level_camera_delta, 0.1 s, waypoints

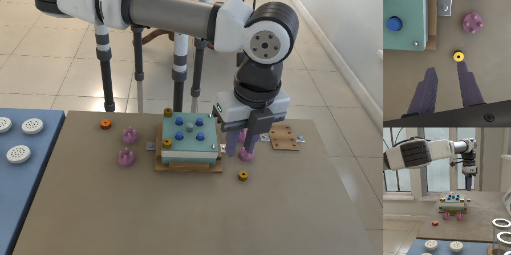R 121 402 374, 1 100 1, 95 -1 32, 27. Base. Camera 489, 6 69 72, 100 -8 0

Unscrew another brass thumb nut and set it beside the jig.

R469496505501553501500 B500500500
